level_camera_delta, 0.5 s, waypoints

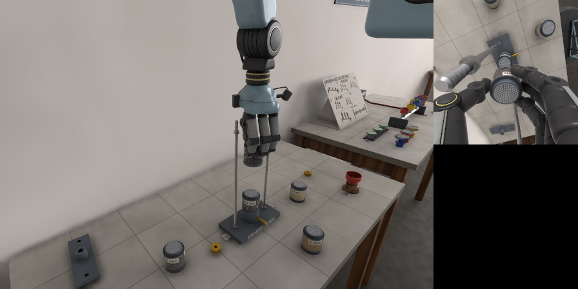R 100 294 621, 0 100 0, 28 0 -96, 50, tips 0 -37 176, 30 16 178, 0 36 178, -30 23 178. Base. Camera 568, -1 42 91, 100 2 0

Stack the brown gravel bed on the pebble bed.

R498588503501500500485t500520495i500490496m500489498r500490497 B500500500
